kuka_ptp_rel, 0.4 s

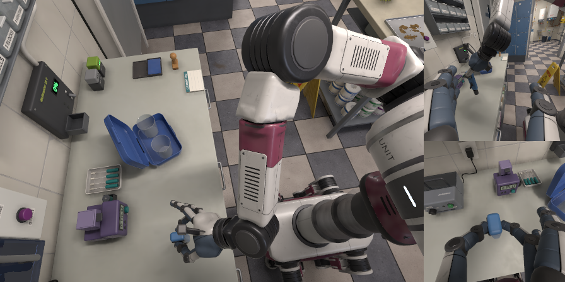R joints 119 0 46 104 61 59 35, 590 -11 212, 71 -9 -70, -13 -99 0, 17, tips 0 -18 145, 23 81 143, 0 17 146, -23 79 145. L joints 142 80 17 128 10 -33 -37, 402 172 319, 24 -96 -17, -96 -21 -20, 126, tips 0 76 145, 23 -74 147, 0 -74 147, -23 -74 147. Torso joints 338. Camera 500 29 818, -5 -44 -90, -99 15 -2

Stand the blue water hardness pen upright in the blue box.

R: PTP_REL {A1 0.77, A2 0.70, A3 0.08, A4 2.91, A5 -1.36, A6 0.34, A7 1.43}
R: GRIP(2.7)
R: SET_index({index_x 0.0, index_y -1.6, index_z 0.2})
L: PTP_REL {A1 0.23, A2 0.09, A3 -0.15, A4 0.15, A5 -0.16, A6 0.11, A7 0.13}
